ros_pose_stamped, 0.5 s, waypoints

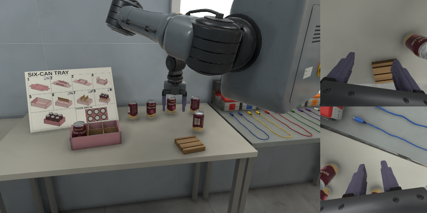R 339 -342 149, 0 0 -100, -100 -2 0, 32. L 414 -19 138, 0 0 -100, -67 -74 0, 78. Base. Camera -254 642 511, 70 -61 -36, -65 -76 2
right_pose: {position: {x: 0.3392, y: -0.3425, z: 0.1487}, orientation: {x: -0.714, y: 0.700, z: -0.001, w: 0.002}}
right_gripper: {position: 0.0321}
left_pose: {position: {x: 0.4144, y: -0.0186, z: 0.1377}, orientation: {x: -0.933, y: 0.359, z: 0.000, w: 0.002}}
left_gripper: {position: 0.0781}
base: {forward: 0.0000, left: 0.0000, turn_left: 0.000}

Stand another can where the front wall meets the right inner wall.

right_pose: {position: {x: 0.3388, y: -0.3424, z: 0.1487}, orientation: {x: -0.714, y: 0.700, z: -0.001, w: 0.003}}
left_pose: {position: {x: 0.3583, y: -0.1365, z: 0.1378}, orientation: {x: -0.978, y: 0.207, z: 0.000, w: 0.000}}
base: {forward: 0.0001, left: 0.0000, turn_left: 0.000}
